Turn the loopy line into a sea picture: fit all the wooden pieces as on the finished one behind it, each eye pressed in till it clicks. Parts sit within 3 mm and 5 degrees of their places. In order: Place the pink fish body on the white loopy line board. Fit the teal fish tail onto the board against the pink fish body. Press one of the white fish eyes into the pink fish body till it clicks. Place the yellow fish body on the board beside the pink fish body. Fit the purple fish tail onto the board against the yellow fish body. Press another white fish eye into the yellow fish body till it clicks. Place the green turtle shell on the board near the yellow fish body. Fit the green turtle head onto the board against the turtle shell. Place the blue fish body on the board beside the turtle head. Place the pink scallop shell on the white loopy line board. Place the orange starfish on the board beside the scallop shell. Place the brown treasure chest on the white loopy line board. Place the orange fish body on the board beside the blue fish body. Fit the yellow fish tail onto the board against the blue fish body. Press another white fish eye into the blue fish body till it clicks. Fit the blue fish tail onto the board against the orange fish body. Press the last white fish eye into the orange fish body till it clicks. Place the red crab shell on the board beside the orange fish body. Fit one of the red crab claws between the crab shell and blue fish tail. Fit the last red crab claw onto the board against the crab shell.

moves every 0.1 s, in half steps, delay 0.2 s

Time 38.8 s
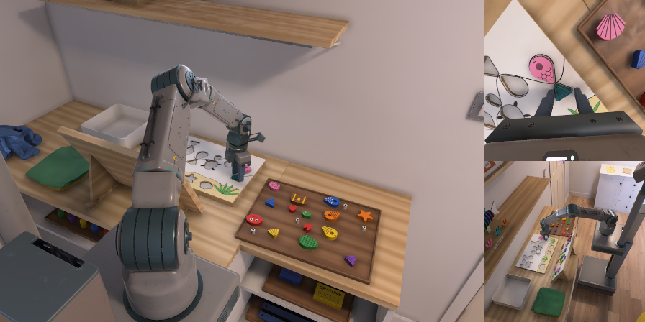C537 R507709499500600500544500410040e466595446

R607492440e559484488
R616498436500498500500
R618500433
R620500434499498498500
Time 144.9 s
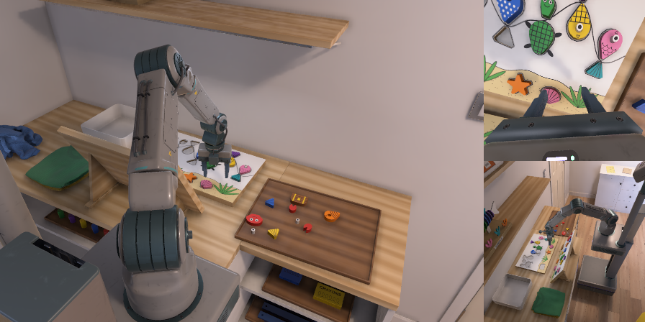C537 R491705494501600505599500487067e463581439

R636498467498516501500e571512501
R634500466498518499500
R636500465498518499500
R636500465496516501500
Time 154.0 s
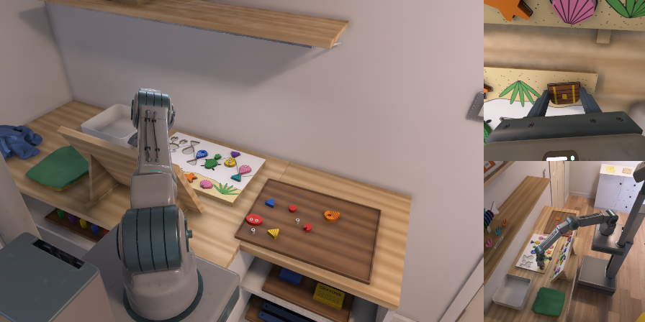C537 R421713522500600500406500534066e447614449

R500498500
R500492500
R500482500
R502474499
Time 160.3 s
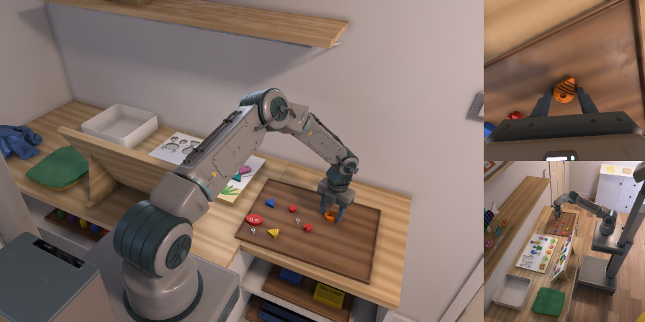C537 R582716456500600500573500432040e518602430

hold
R500494500
R500484500
R500460500
R498432499
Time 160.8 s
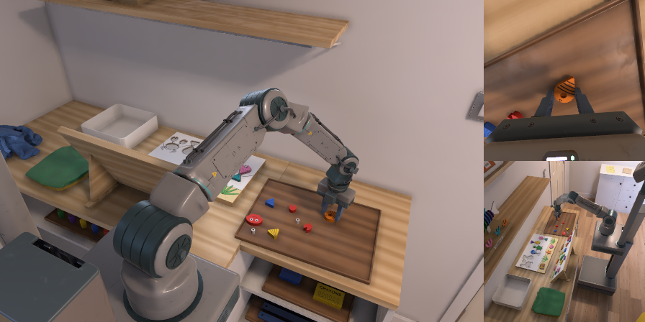C537 R582715456500600500573500432040e518601430

R494410495
R489402491e469434488
R480402483e462428484
R471402473e458422477
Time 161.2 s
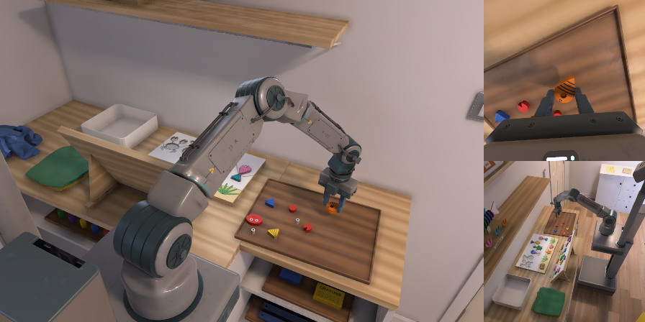C537 R581697455501600500573500432040e514589428

R465400469e456418472
R463400467e452420466
R463400467e452426464
R461402468
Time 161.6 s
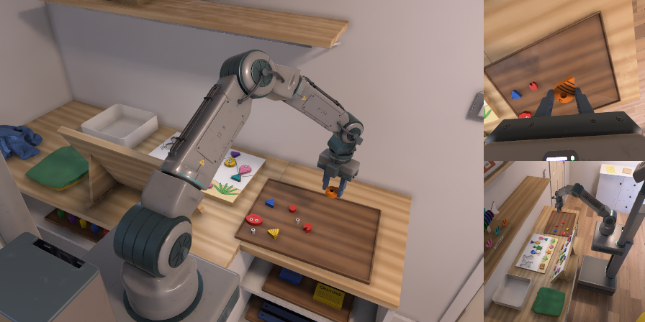C537 R575679450501600500574500432040e504572422

R461400468
R463402467
R465402469
R469402472
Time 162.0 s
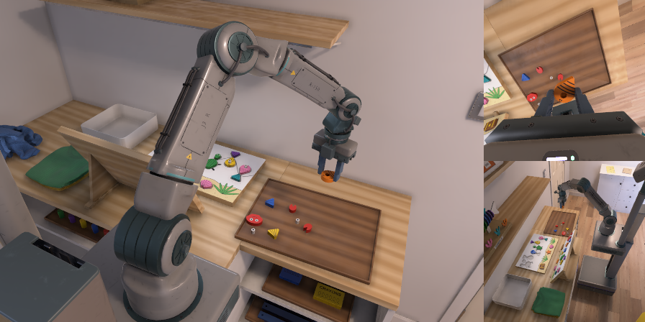C537 R566655442501600500574500432040e493557412

R472406477501502502500
R480412483
R488432489e477480473
R494458494
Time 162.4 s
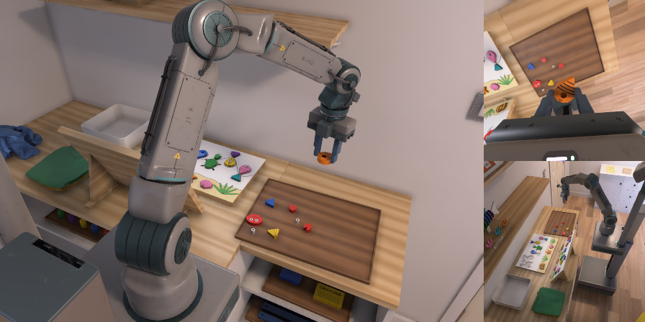C537 R560635437500600501573500432040e485547401

R496482499
R500494500
hold
hold
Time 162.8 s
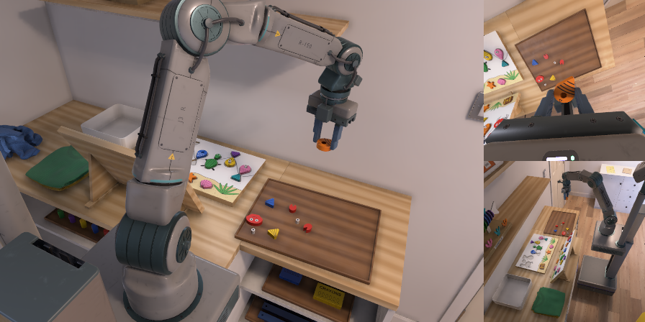C537 R559630436500600500573500432040e483546400

hold
B499500498
B497500493
B494500485
B491500476
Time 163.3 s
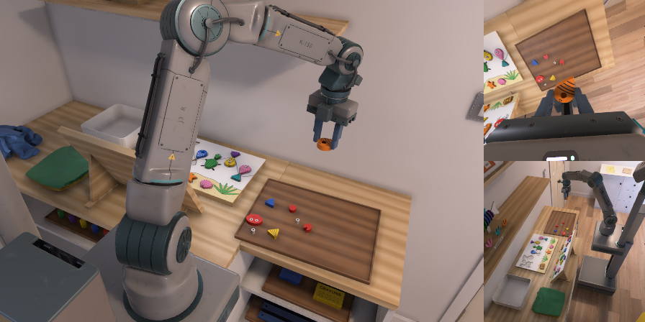C537 R559630436500600500573500432040e484546399

B488500468
R501500498 B485501460
B482501453
B480501447
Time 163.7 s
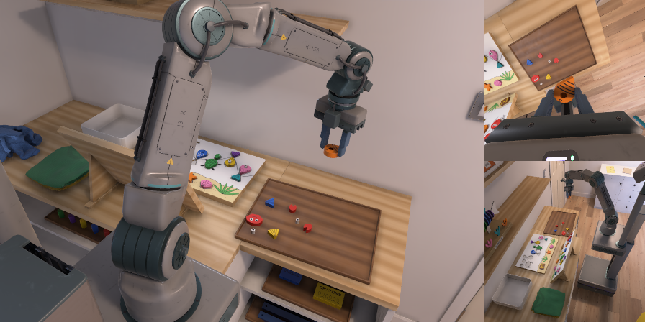C537 R564630425500600500568500427040e486546393

B477501443
B475501437
R499498498 B473502431
B471502425
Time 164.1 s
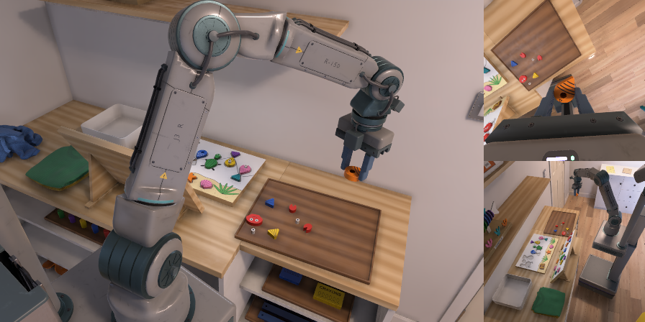C537 R571630399500600500555500417040e489546379

B470502422
R499500498 B469503420
B468503417
B467503416
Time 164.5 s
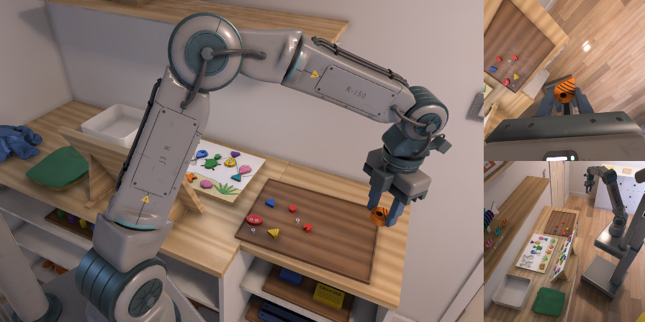C537 R573630357500600500533500405040e489546360

B466503417
B466503415
B467503415
B468503417
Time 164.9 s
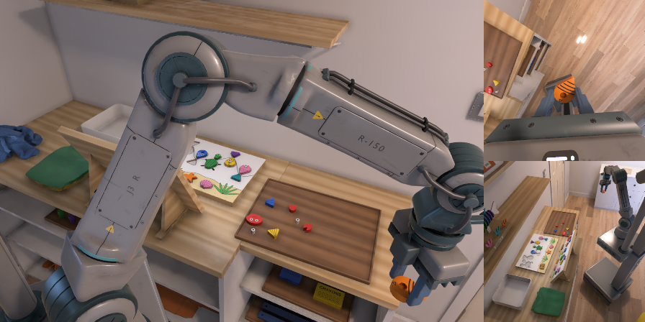C537 R567630320500600500511500401040e485546340

B468503420
B469503424
B471503427
B473502431
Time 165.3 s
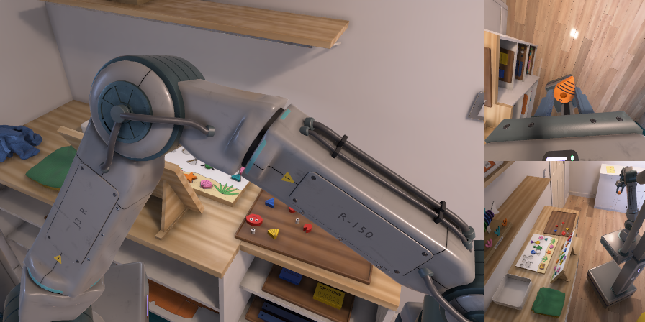C537 R550630283500600500486500401040e475546322

B475502437
B477502442
R501498502 B479502446
B481502453
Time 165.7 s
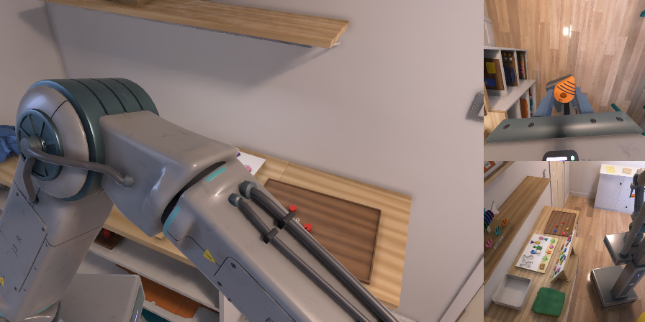C537 R527630253500600500465500406040e465546310

B484502460
R501500502 B487501468
B490501475
B494501481
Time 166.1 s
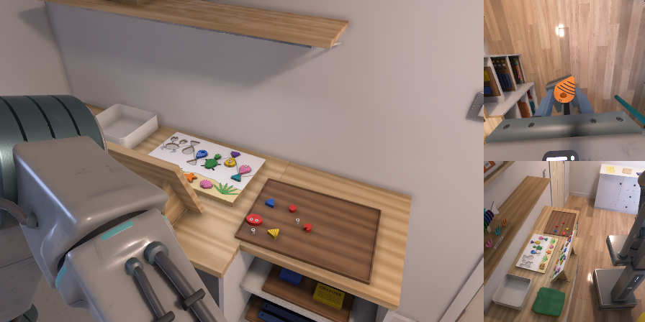C537 R512629240500600500453500412040e457546303

B497501488
R502500501
B500501501
B500501507
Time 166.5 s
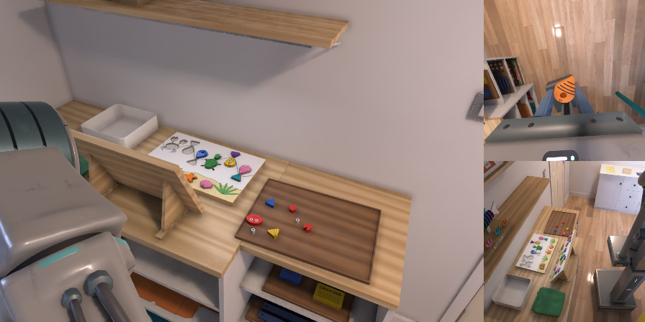C537 R508630236500600500451500413040e455546302

B500501514
R500500500 B500501520
B500501525
R501500502 B499501529
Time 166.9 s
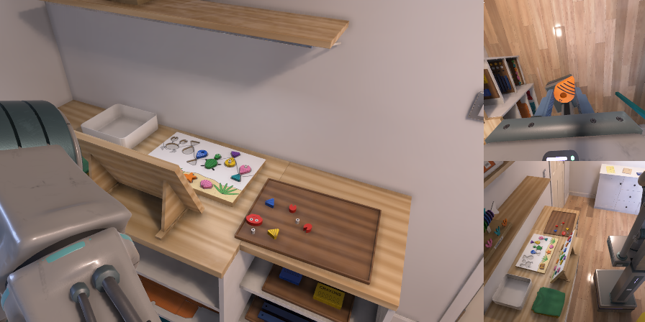C537 R511630240500600500454500411040e455546304

B499501534
B499501539
B499501544
B499501547
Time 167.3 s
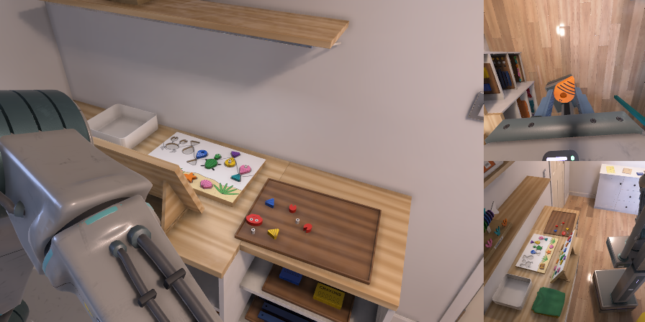C537 R517630252500600500462500407040e456546310

R500500500 B499501552
R501500502 B499501556
B499501560
R501500502500498500500 B499501563
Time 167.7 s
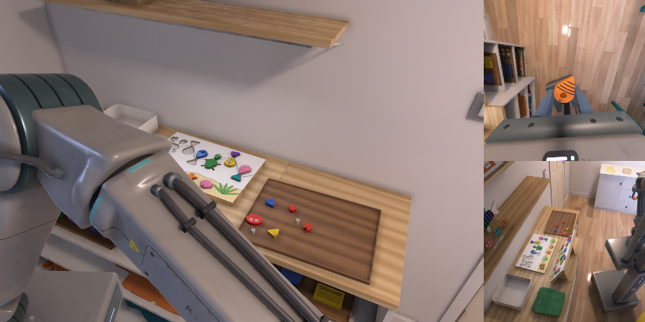C537 R525630272500600500477500403040e456546319

R500500500 B498501567
B498501571
B498501574
B498501577
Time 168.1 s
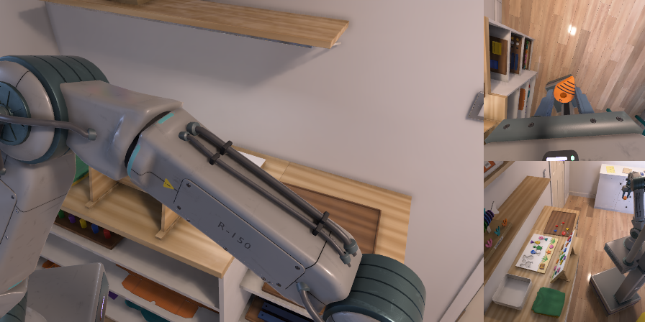C537 R530630294500600500494500400040e453546331

B498501579
B498501583
B498501585
B498501586
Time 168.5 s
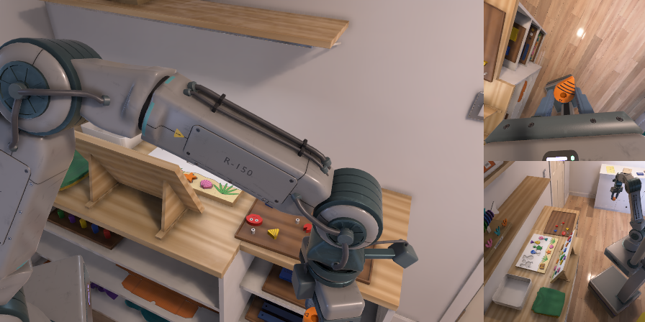C537 R530630329500600500519500402040e447546344

B498502587
B497502589
B497502590
R498498501 B497502591
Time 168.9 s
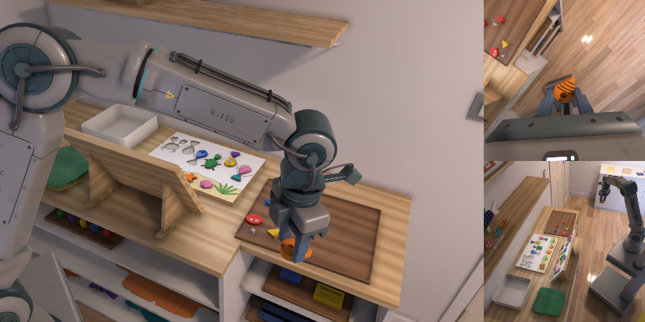C537 R523630359500600500541500409040e438546357

B497502591
B497502591
B497502591
R500500500 B497502591
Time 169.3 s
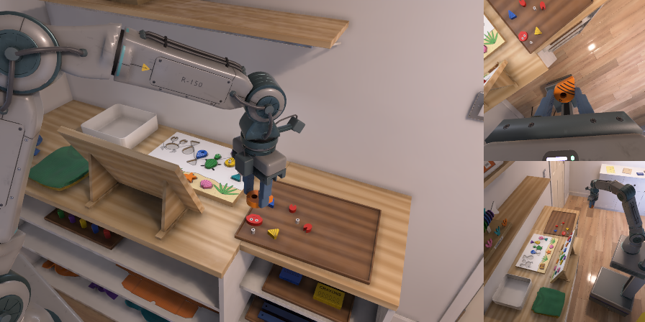C537 R504630395500600500565500424040e425546367

B496502589
B497503588
B497503587
B498503586
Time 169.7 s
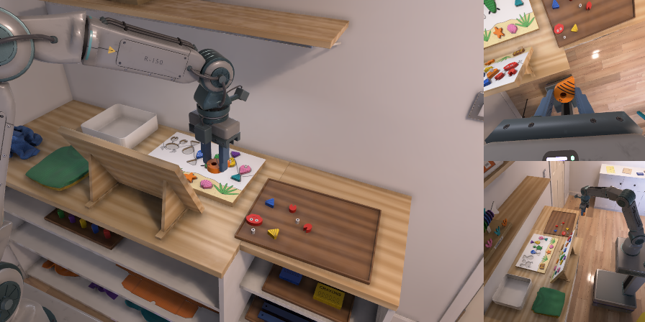C537 R479630420500600500583500444040e410546373

B497503583
B498503582
B498503579
B498503577
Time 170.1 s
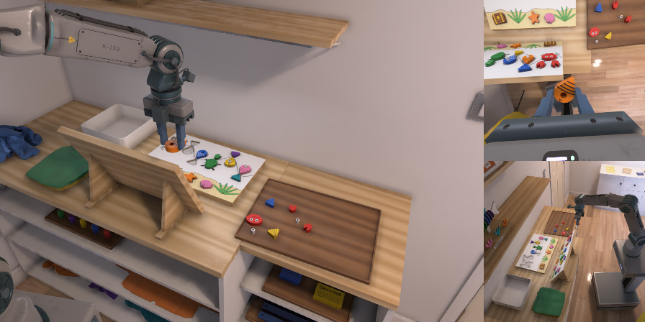C537 R450630438500600500594500465040e395546375

B498503572
B499503570
R502500499 B499503566
B499503562
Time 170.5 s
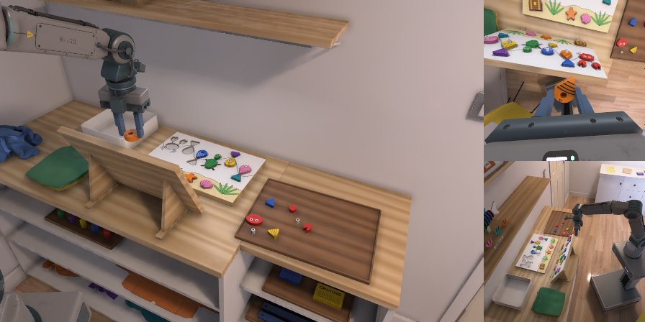C537 R422630447500600500599500486040e381546374

B499503557
B499503554
B499503549
B499503546
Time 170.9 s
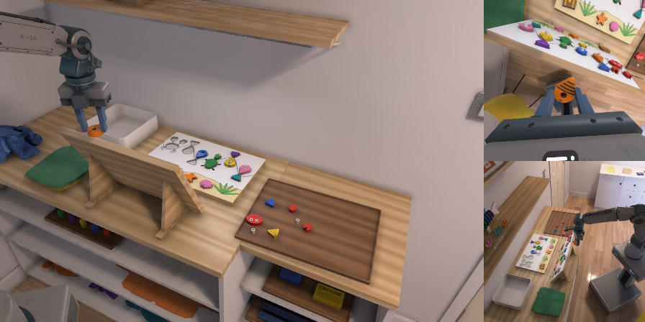C537 R402630450500600500600500502040e371546371

R502500499 B500503541
B500503536
B500503530
B499503524
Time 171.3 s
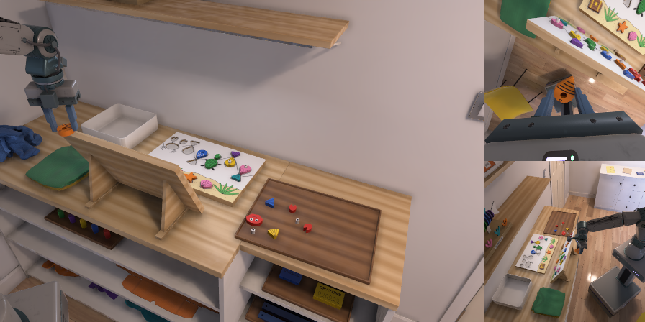C537 R381630450500600500599500516040e364546367

B499503520
B499503516
R502500501500502500500 B499503512
B498503506
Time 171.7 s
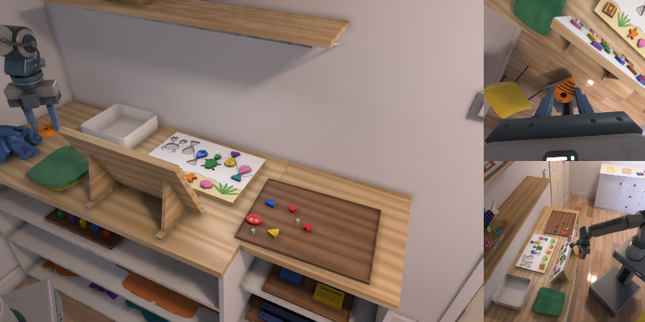C537 R374630449500600500598500522040e360546366

B499503500
B502503493
B508503482
B513503467
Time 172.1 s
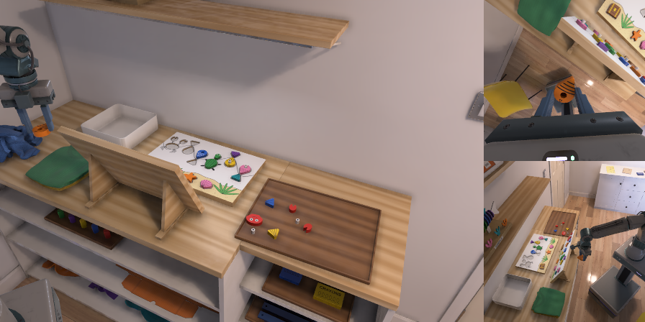C537 R372630449500600500597500522040e360546366

R501500502 B518502451
R504500501 B522502438
B527501428
B531500417
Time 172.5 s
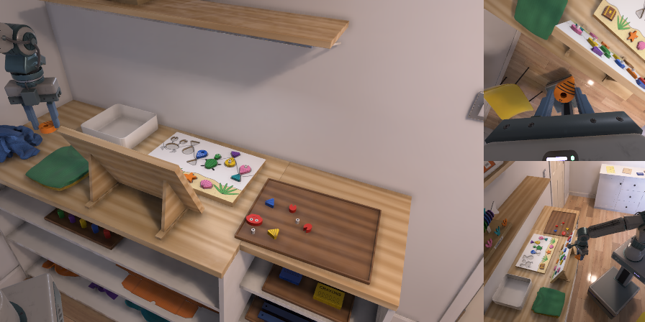C537 R379630456500600500599500515040e361546375

R501500502 B534498407
R505500503 B537497402
R504500501 B540497401
B542496401
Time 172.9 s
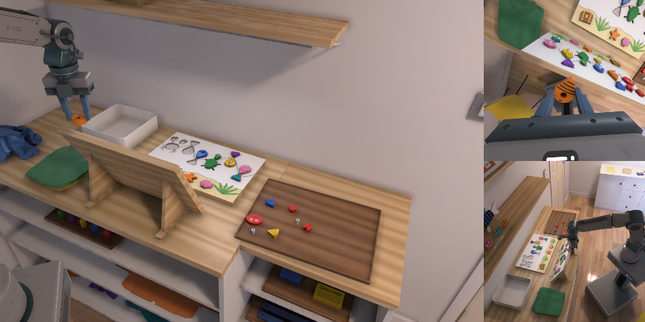C537 R403630469500600500600500495040e368546392

B543495400
B543495400
B542495405
B541495410
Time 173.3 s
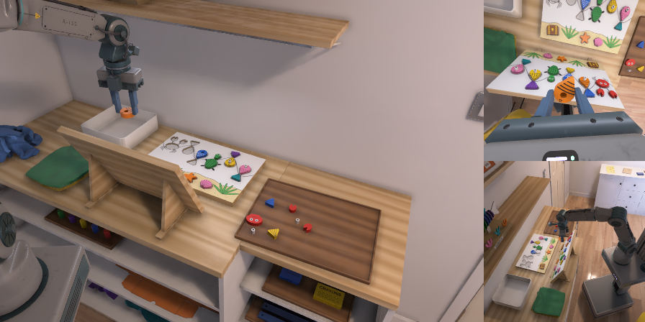C537 R431630476500600500596500473040e382546412

B540495415
B537495421
B534496429
B530496438
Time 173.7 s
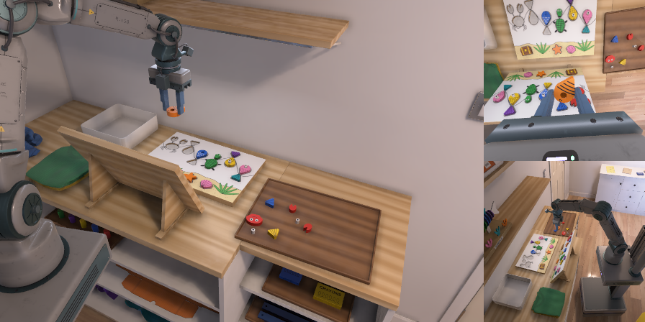C537 R467630477500600500585500448040e400546426

R498498499 B526496449
B522497458
R498500501 B517497470
B512497481
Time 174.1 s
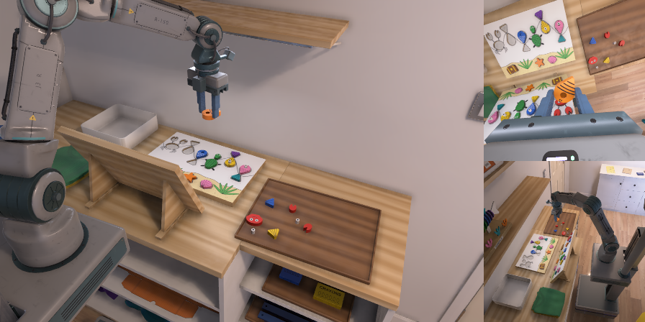C537 R486630473500600500576500435040e413546434

B506498490
R498498499
hold
hold
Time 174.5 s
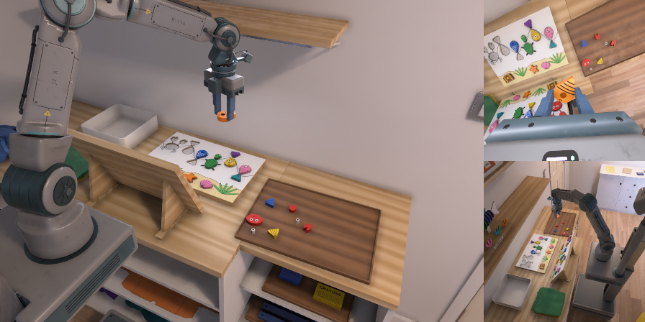C537 R493630472500600500573500432040e417546436

hold
R496506507500498500500 B500500500
R489516518500494500500
R477538542500484500500
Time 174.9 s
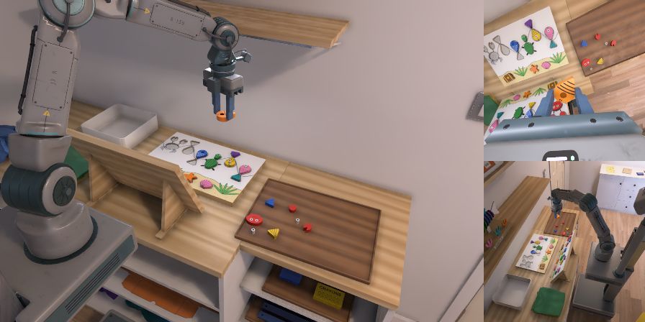C537 R492630472500600500573500432040e416546436

R466560569500474500500
R455576587500468500500
R449584595500466500500
R447586595500466500500
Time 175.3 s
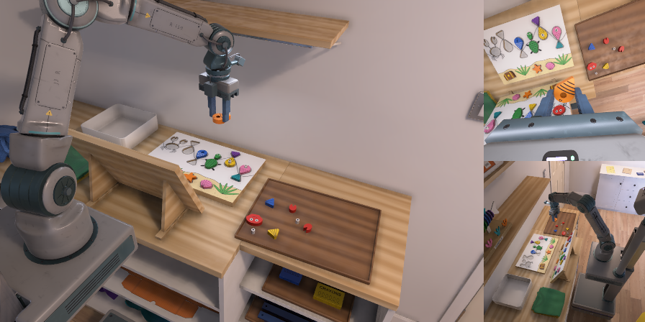C537 R485641485500600500584500445040e416550443

R449586595500464500500
R450584597502464499500
R448584597502464499500e492558563
R447586595502464499500
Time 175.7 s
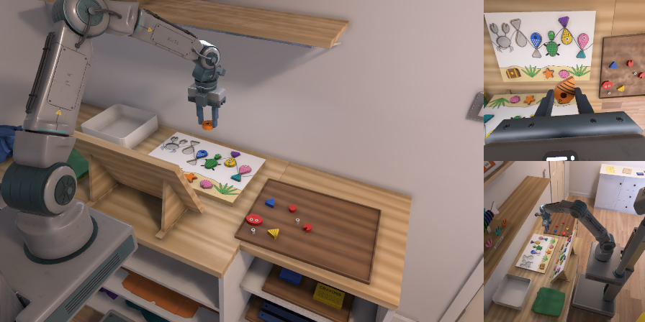C537 R475660506500600500595500469040e416559455

R447586595500464500500
R449584595500464500500
R451584594502466499500
R454586589502468499500
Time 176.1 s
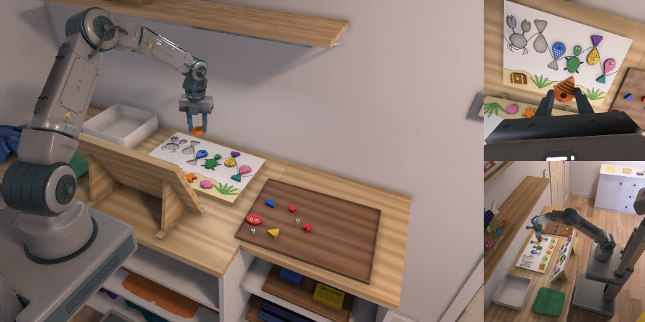C537 R465675524500600499600500491040e416574469

R457586580502470499500
R465582565500476500500
R475576547500482500500
R485558527502490499500
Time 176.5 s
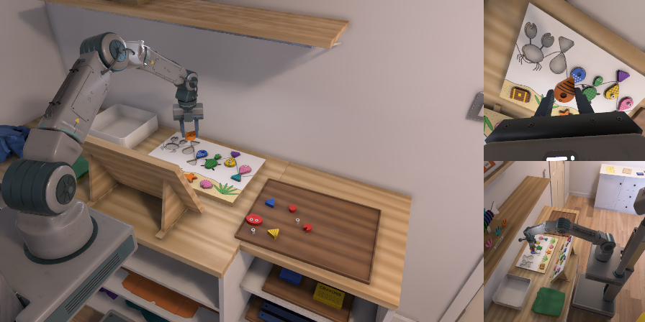C537 R455696543500600499599500516040e416593479

R493538512502494499500
R499516504
hold
hold
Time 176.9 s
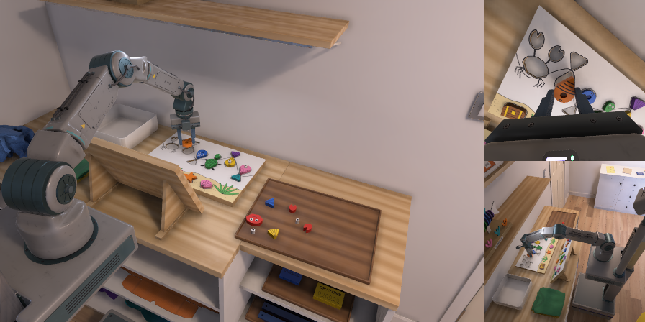C537 R453705547500600500598500522040e416601482

hold
hold
R500500500
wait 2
R500504500
R502508499
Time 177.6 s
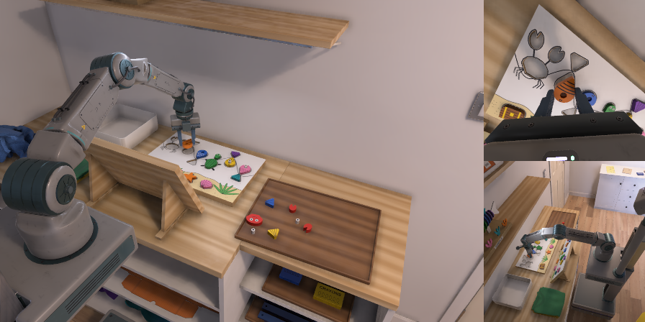C537 R453705547500600500598500521040e417601482

R502514499
R499520498
R499522498
R500522500
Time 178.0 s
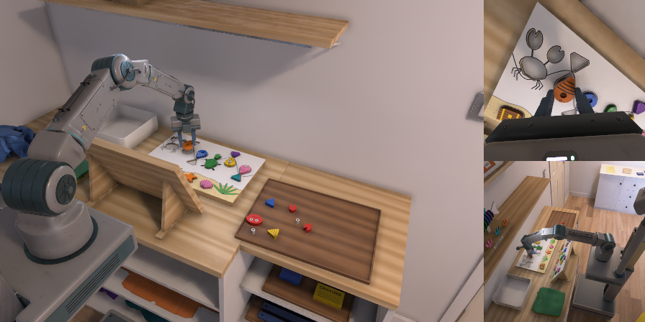C537 R453708547500600500598500521040e417603482

R500518500
R500514500
R500510500
R500510500
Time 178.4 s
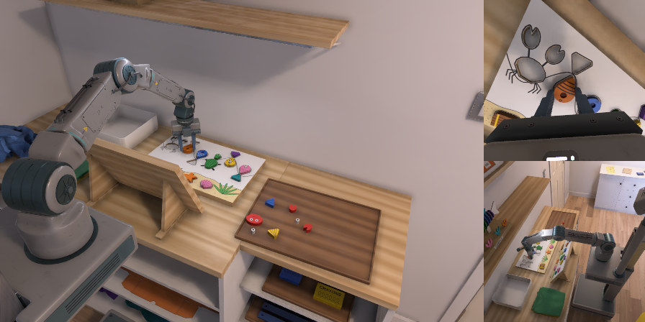C537 R453712547500600500598500521040e417605483

hold
hold
R500506500500498500510
R500506500500498500508e494504502
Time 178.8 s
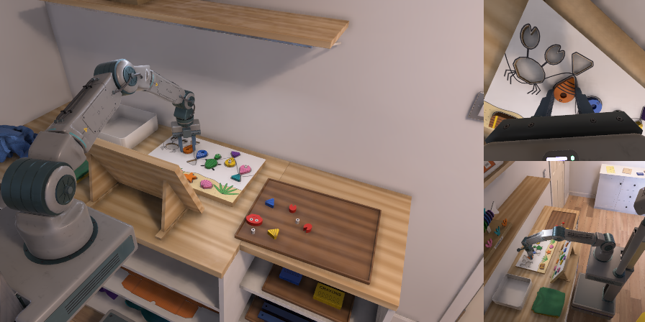C537 R453712547500600500598500521040e418606483

R500504500500500500500e492504502
hold
R500498500
R500492500
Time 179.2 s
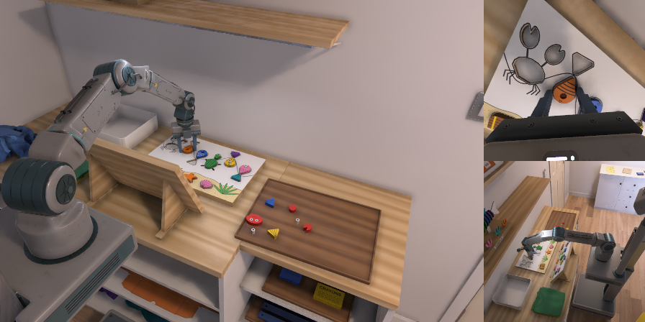C537 R453713547500600500598500522048e417607483

R501480498
R503468497500502500500
R514464483500512500500
R528470462500526500500
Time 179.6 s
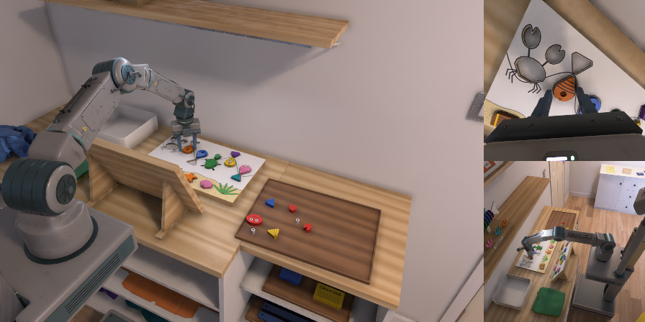C537 R453708547500600500598500520048e416604482

R546480438500542500500
R562490421500556500500
R569496410500564500500
R570498406500566500500
